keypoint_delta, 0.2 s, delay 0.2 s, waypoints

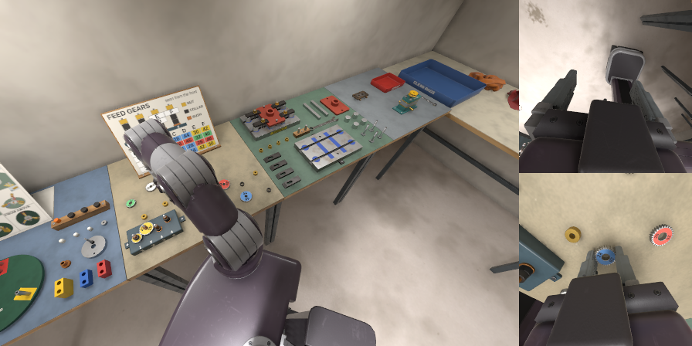R -379 796 463, 0 100 0, -9 0 100, 33. L -480 589 -218, 0 100 0, 30 0 95, 94. Base. Head -72 54. Camera 826, 0 81 58, 100 0 0

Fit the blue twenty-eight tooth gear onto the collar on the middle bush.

R476443428495501534501501467 L500500499499501500499501500 B500500500 E502500
